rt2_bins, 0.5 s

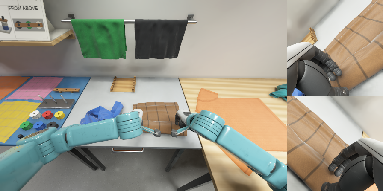R 451 -168 811, 1 0 -100, 100 -2 1, 25, tips 15 25 124, 21 65 125, 4 65 125. L 453 25 811, 1 0 -100, -100 1 -1, 24, tips 16 -25 124, 21 -64 125, 4 -64 125. Base. Head 0 45. Camera 180 0 1290, 71 0 -71, 0 -100 0

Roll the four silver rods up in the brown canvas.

0 117 128 127 128 126 128 201 128 130 128 128 128 128 128 129 128 116 128 127 128 128 128 201 128 128 128 128 127 128 128 127 128 128 128 128 128 128
